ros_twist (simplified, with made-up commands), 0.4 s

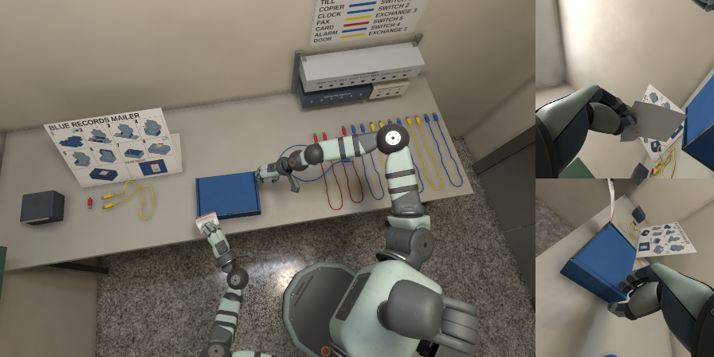R 557 -203 984, 3 2 -100, 87 50 3, 28, tips 13 19 105, 18 59 105, 3 60 105, -11 60 102. L 616 62 1033, 85 -20 -50, -40 38 -83, 0, tips 13 -33 104, 18 -42 105, 3 -42 105, -10 -41 101. Base. Camera 323 131 2084, 20 -29 -94, -82 -57 0

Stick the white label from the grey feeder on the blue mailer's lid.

right_twist: {linear: {x: 0.057, y: 0.006, z: -0.003}, angular: {x: 0.00, y: 0.01, z: 0.12}}
right_gripper: {position: 0.028}
right_thumb: {thumb_x: 0.000, thumb_y: 0.000, thumb_z: 0.000}
right_index: {index_x: 0.000, index_y: 0.000, index_z: 0.000}
right_middle: {middle_x: 0.000, middle_y: 0.000, middle_z: 0.000}
right_ring: {ring_x: 0.000, ring_y: 0.000, ring_z: 0.000}
left_twist: {linear: {x: 0.024, y: -0.224, z: -0.002}, angular: {x: 0.17, y: -0.02, z: -0.34}}
left_gripper: {position: 0.000}
left_thumb: {thumb_x: -0.003, thumb_y: 0.002, thumb_z: 0.001}
left_index: {index_x: 0.000, index_y: 0.000, index_z: 0.000}
left_middle: {middle_x: 0.000, middle_y: 0.000, middle_z: 0.000}
left_ring: {ring_x: 0.000, ring_y: -0.003, ring_z: 0.000}
cmd_vel: {linear: {x: 0.000, y: 0.000}, angular: {z: 0.000}}
